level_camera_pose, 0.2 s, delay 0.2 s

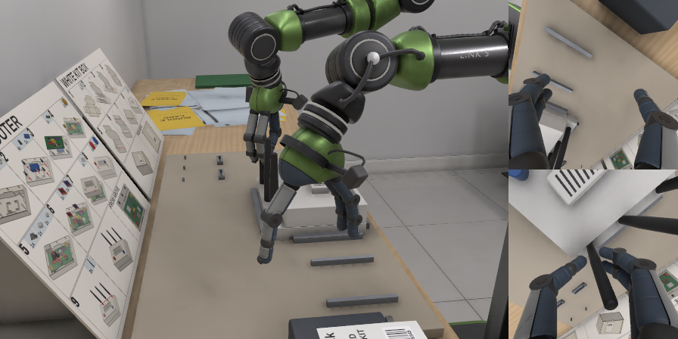R 15 333 898, -7 99 -14, -47 -16 -87, 18, tips 0 -18 145, 12 17 146, -12 17 146. L 70 327 558, 0 100 0, -86 0 -52, 122, tips 0 70 145, 12 -69 146, -12 -69 146. Base. Camera 435, -1 38 93, 100 1 0
R504583475493599486453484413018t500500500i500500500m500500500 L517582389500600500414500448122t500500500i500500500m500500500 B500500500

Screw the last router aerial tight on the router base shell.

R503583474509599487555484418018 L517582390500600500414500448122i500500501
